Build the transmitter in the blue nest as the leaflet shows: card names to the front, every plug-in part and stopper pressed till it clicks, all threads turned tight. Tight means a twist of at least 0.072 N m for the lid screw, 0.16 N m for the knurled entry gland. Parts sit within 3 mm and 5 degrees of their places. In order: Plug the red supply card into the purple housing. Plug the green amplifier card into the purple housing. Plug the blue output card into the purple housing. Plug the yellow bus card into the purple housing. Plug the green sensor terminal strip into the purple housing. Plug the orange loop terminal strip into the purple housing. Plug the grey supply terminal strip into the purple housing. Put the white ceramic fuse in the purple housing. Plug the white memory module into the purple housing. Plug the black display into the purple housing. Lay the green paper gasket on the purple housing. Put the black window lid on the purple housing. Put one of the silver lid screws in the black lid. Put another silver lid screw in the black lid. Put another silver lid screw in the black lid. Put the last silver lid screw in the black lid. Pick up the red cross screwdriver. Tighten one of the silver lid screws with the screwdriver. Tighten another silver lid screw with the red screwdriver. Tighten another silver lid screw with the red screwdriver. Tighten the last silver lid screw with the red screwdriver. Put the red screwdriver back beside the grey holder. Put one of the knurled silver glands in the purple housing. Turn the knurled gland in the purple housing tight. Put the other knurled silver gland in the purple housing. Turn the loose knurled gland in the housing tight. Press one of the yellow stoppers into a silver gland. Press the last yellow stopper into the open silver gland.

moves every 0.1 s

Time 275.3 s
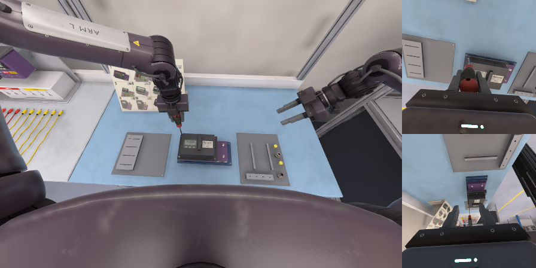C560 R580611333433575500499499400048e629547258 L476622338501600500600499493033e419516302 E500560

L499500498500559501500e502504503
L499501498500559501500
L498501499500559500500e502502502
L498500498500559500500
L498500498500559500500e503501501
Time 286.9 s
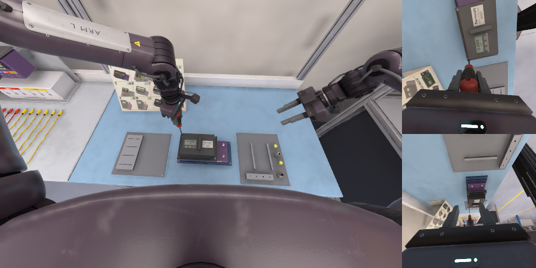C560 R580611333433574500499499400048e629547258 L476622338500600500465500406033e420515302 E500560

hold
hold
L499501498500493500500
L499500498500485500500
L499497499500485500500
L499493499500487500500
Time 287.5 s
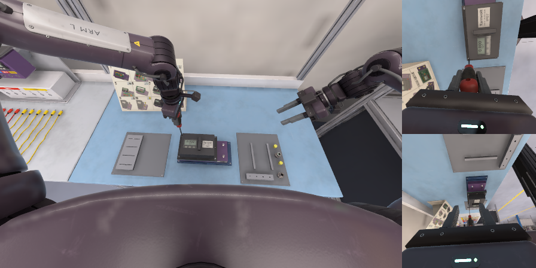C560 R580611333433574500499499400048e629547258 L476622338500600500480500402033e420516302 E500560

L498491498500482500500
L498491498500476500500
L496491497500468500500
L495491496501461499500
L494492493501454499500
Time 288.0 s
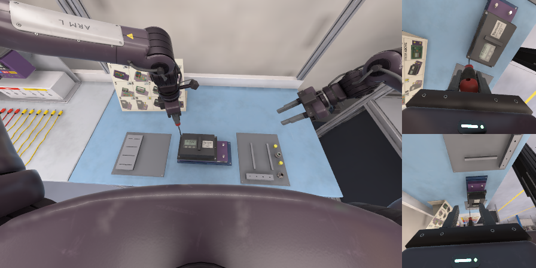C560 R580611333433574500499499400048e629547258 L475617337500600501531501405033e415517301 E500560

L494494489500449500500
L496497486499446500500e492508500
L497499484500445500500e493507500
L498499484500446500500e492509500
L498499484500446500500e493506499
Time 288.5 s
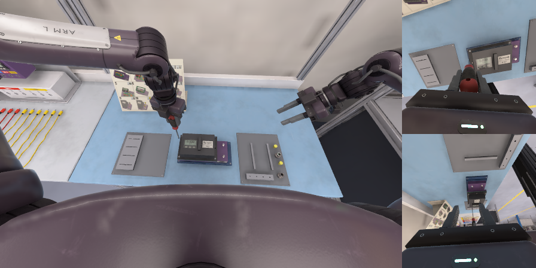C560 R580611333433574500499499400048e629547258 L473616330500600501597500476033e409522300 E500560

L498499484500445500500e497499498
L498499485500445499500e495499497
L498499484500445499500e495502498
L498500484499445500500e498498498
L498500484499445500500e498499498
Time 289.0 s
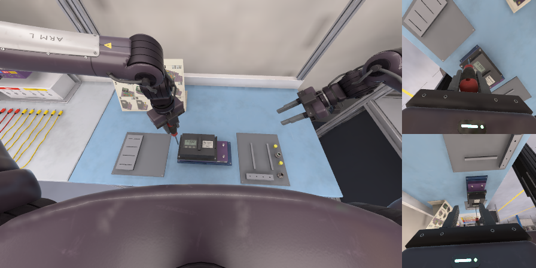C560 R580611333433574500499499400048e630547258 L473616323500600501577499564033e406522298 E500560

L498499484500445500500e496500498
L498499484500445500500e498496497
L498499484500445500500e498498498
L499500484500446500500e497505501
L499500485499449499500e497504500
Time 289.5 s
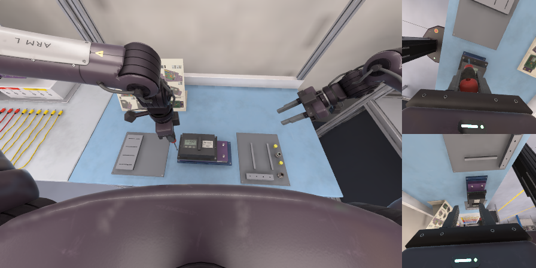C560 R580611333433574500499499400048e629547258 L472615315500600501484499599033e404522297 E500560

L500500487499454499500e501494498
L501500489500460500500e503495500
L502500491500468500500e503500502
L503500493500475500500
L502502496500484500500
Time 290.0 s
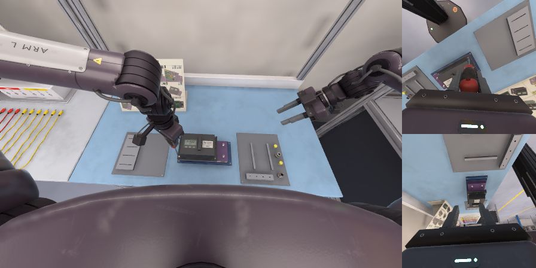C560 R580611333433574500499499400048e629547258 L473616309500600500418500557033e405521297 E500560

L501503497500491499500
hold
L499500498500499500500
hold
hold
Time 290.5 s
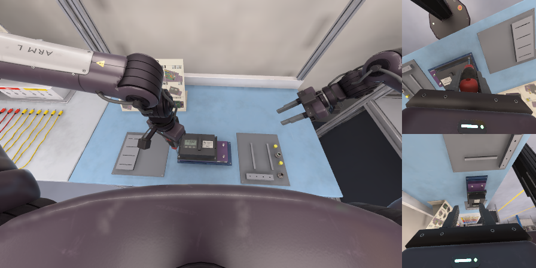C560 R580611333433575500499499400048e630547258 L474617308500600500414500550033e405522298 E500560

hold
hold
hold
L499504500
L499509501
L499511500
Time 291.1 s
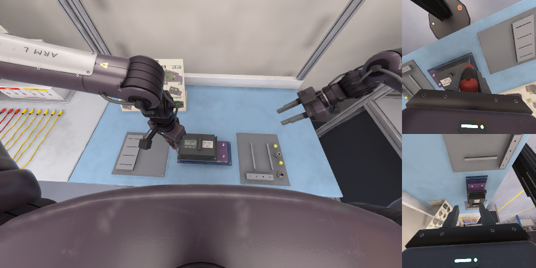C560 R580611333433575500499499400048e630547258 L474619309500600500414500550033e406523298 E500560

L499509499501504500500
L499505499501524500500e505497501
L499504499501546500500e505494500
L499503499500557500500e505494500
L499503500500559500500
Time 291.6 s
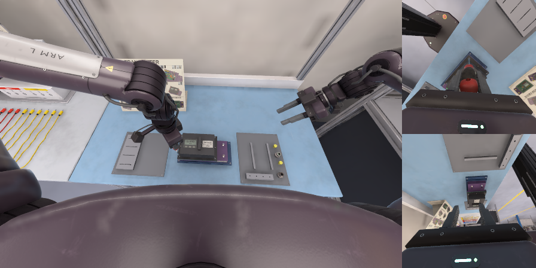C560 R580611334433574500499499400048e629547259 L474621310500600500455500590033e407521299 E500560

L499503500500559500500e506494500
L499503499500559500500
L499503499501560500500e506491499
L499503498501560500500
L499503499501559500500
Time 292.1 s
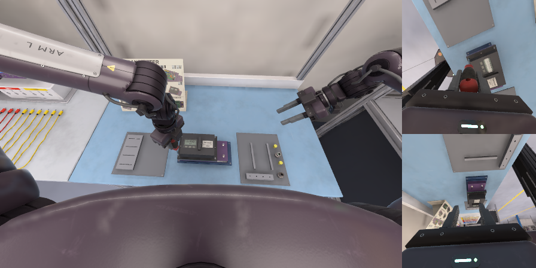C560 R580611334433574500499499400048e629547258 L474621310500600500561500579033e410516298 E500560

L499503499500559500500e506492499
L499503499500560500500
L499503499500560499500e507491498
L498503499500559499500
L499503498500559499500
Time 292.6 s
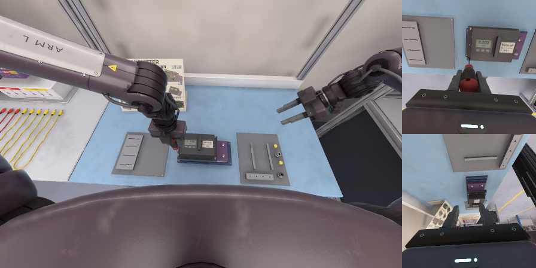C560 R580611334433574500499499400048e629547258 L474621310500600499598500480033e413511296 E500560

L499503498501559500500e509491499
R499499499 L499503498501560500500e504499501
L499503499500559500500
L498503499500559499500
L498503499500559499500e498505502
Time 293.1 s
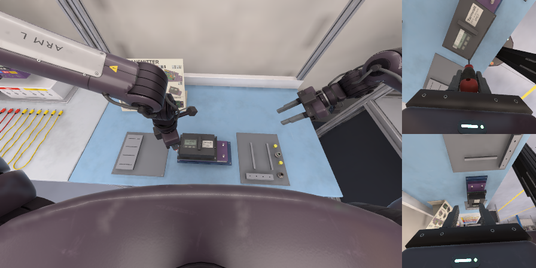C560 R580611334433574500499499400048e629547258 L474621309499600500525500403033e415508295 E500560

L499503498500559500500
L499503499500559500500e502502503
L498503499500556499500e498505502
L498503499500535499500
hold
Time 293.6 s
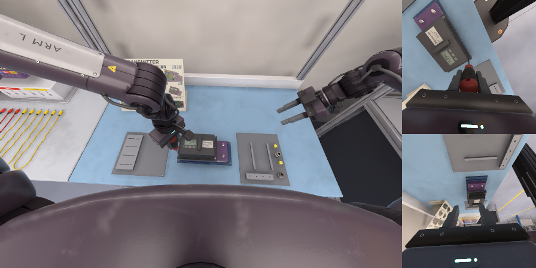C560 R580611334433574500499499400048e629547258 L474621309500600500435500424033e414509295 E500560

L499503499500502500500
hold
hold
L498498498500497499500
L498494498500490499500
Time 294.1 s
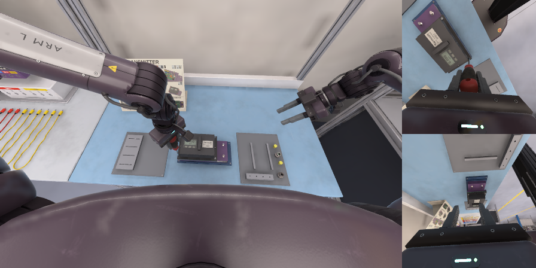C560 R580611334433574500499499400048e629547258 L474621309500600500435500424033e413509295 E500560

L499493498500470500500
L500496499500451500500
L500499499501443500500
L499500499501442500500e497509504
L499500499500442500500
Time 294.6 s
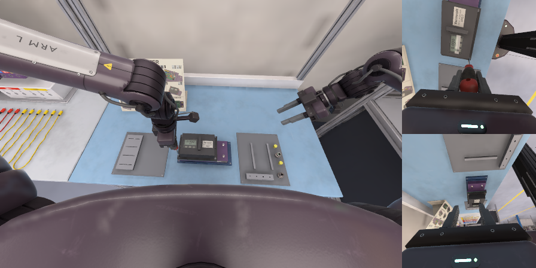C560 R580611333433574500499499400048e629547258 L474620309500600500515500401033e411513296 E500560

L499499499500441500500
L499499499500441500500e497509504
L499500499501441500500
L499500499501441500500e497508503
L499499499500441500500
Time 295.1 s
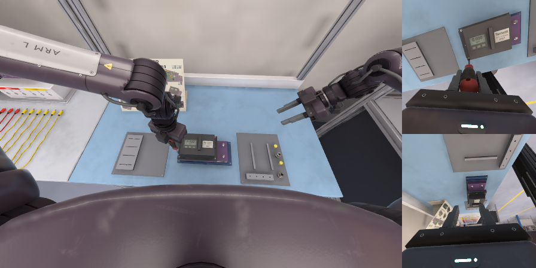C560 R580611333433575500499499400048e630547258 L474620309500600500595500470033e408518298 E500560

L499499499500441500500
L499500499500441500500e497507503
L498500498500441500500
L498499498501441500500
L499499499501441500500e497506502
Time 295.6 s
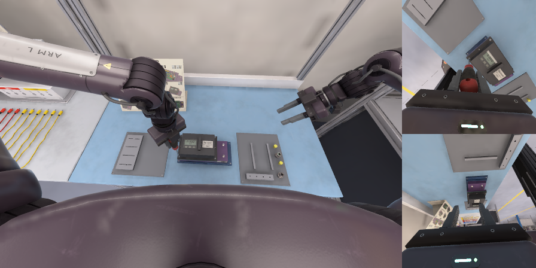C560 R580611333433574500499499400048e629547258 L474619309499600500576500565033e406523299 E500560

L499500499500441500500
L499500498500441500500e502498501
L499499499500441500500e502496500
L499499499500442499500e500502500
L499500498500441499500
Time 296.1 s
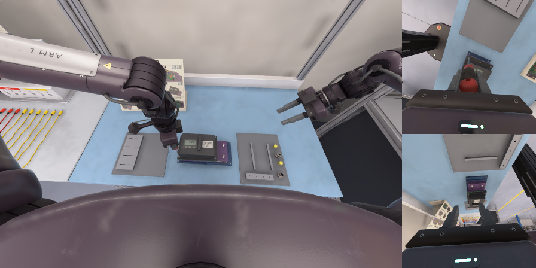C560 R580611333433574500499499400048e629547258 L474619309499600500475500597033e406524299 E500560

L498499498500441500500
L498500499500445500500
L499503499500469500500
L500506499500498500500
L500505499500527500500
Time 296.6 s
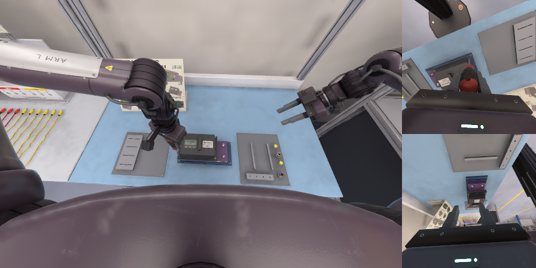C560 R580611333433575500499499400048e630547258 L474621309500600500412500547033e405528300 E500560

L499502499500549500500
L498502499500558500500e502493499
L498501499500559500500
L499501499500560500500
L499501499500560500500e505491500
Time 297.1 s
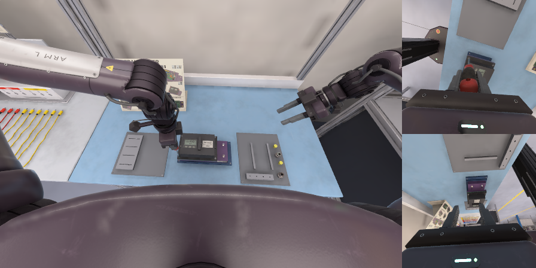C560 R580611333433575500499499400048e629547258 L474621309500600500497500600033e406525300 E500560

L499501499500559500500
L499501498501559500500
L499501498501560500500e504492499
L499501499500560500500
L499501499500560500500e505492499
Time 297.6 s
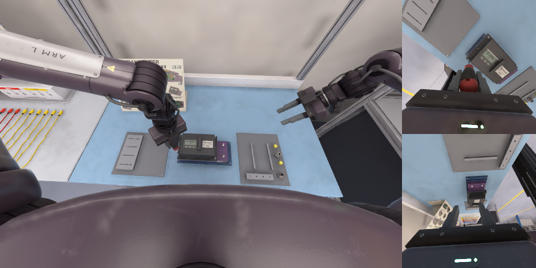C560 R580611333433574500499499400048e629547258 L474621309499600500589501546033e408521299 E500560

L499501499500560500500
L499501499500560499500e505489497
L499501498500559499500
L499501498501559500500
L499501498500560500500
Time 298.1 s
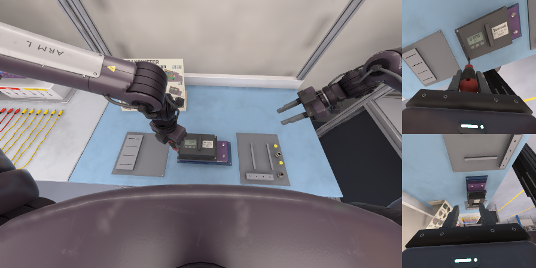C560 R580611333433575500499499400048e630547258 L474621309500600500586500449033e411515297 E500560

L499501499500560500500e506491498
L499501499500559500500
L499501498500559500500e507490498
L498501498500560499500
L498501498500560499500e507490496
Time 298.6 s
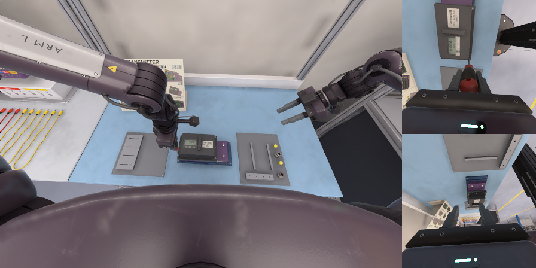C560 R580611334433574500499499400048e629547258 L474621309500600500481500402033e413510296 E500560

L499501499500555500500e506495499
L499501499500535500500
L499501499500513500500
hold
hold
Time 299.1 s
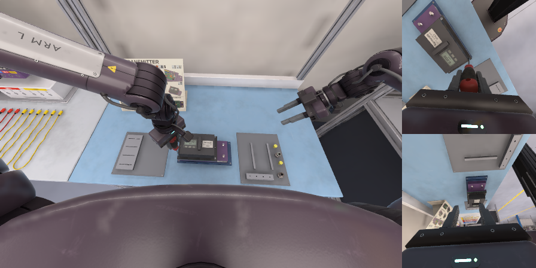C560 R580611333433574500499499400048e629547258 L474621309500600500433500426033e414508295 E500560

L499497499500496500500
L499494499500489500500
L499494499500471500500
L499497498500452500500
L499499498501443500500
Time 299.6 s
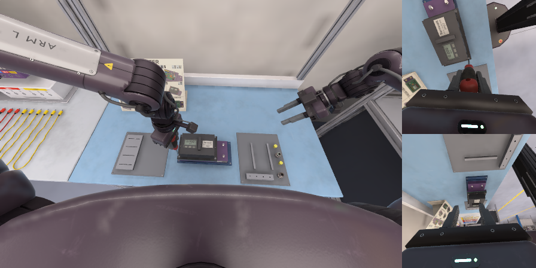C560 R580610333433574500499499400048e629547258 L474619309500600500460499408033e412510295 E500560

L499500499501441500500e496509505
L499500499500441499500
L499499499500441499500e496509503
L499499499500441500500
L499499499500441500500
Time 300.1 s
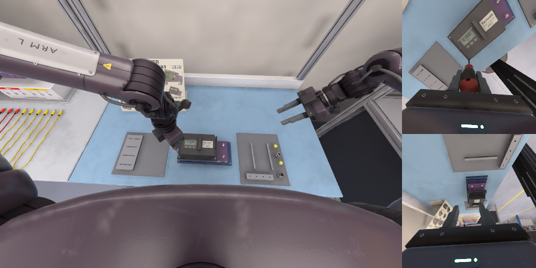C560 R580611333433575500499499400048e630547258 L474620309500600500573500432033e409515297 E500560

L499500499500441500500e498508503
L499500499500441500500
L499499499500442500500
L499499499500442500500e497508503
L498500499500441500500
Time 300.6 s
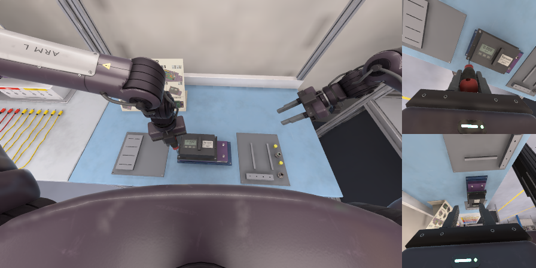C560 R580611333433574500499499400048e629547258 L474620309500600500593500536033e407520298 E500560

L498500498500441501500
L499499499500441500500e500507503
L499499499500441500500
L499499498500441500500e499505502
L499500498500441500500e502496500
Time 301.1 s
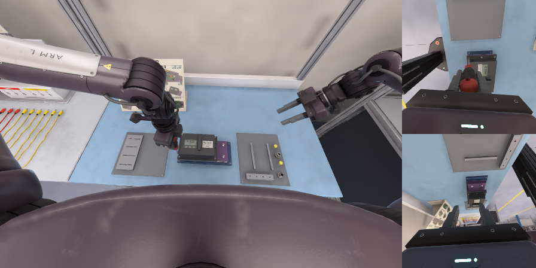C560 R580611333433574500499499400048e629547258 L474620309500600500519500598033e406524299 E500560

L499499499500441500500
L499499498500442500500e500503501
L499500498500441500500
L499500499500445500500
L499503499500469500500
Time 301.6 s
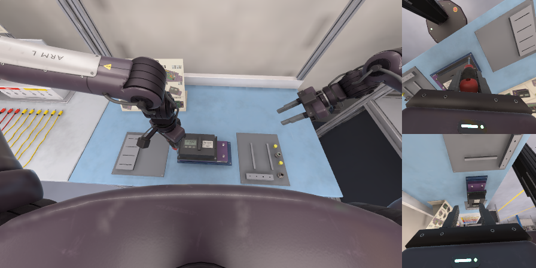C560 R580611333433574500499499400048e629547258 L474620309500600500415500553033e406526300 E500560

L498506499500498500500e502501502
L499505499501528500500e504496501
L499502498500549500500e503494500
L499501499500558500500
L499501499500559500500e503493499
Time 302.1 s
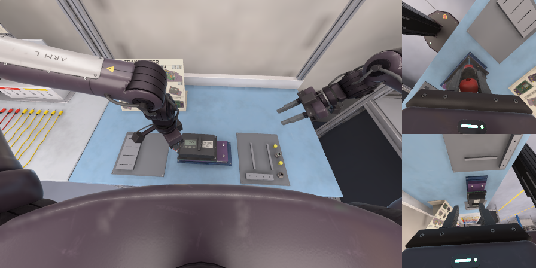C560 R580611333433574500499499400048e629547258 L474621309500600500454500589033e406524300 E500560

L499501499500559500500
L499501499500560500500e505492499
L499501499500560500500
L499501499500560500500
L499501499500559500500
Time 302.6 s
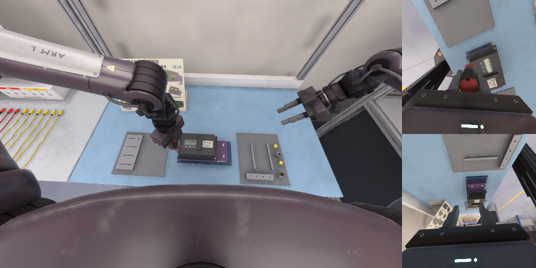C560 R580610333433574500499499400048e629547258 L474621309500600500560500580033e408520299 E500560

L499501499500559500500
L499501498500560499500
L499501498500560499500e504491498
L499501498500559500500
L499501498500559500500
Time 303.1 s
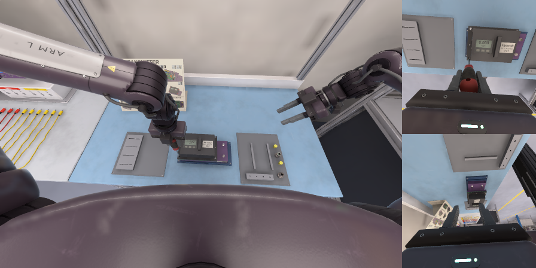C560 R580611333433575500499499400048e630547258 L475621309500600500598500481033e411516298 E500560

L499501498500560500500e505493499
L499501499500560500500
L498501499500559499500e507490497
L498501498500559499500
L499501498500559500500
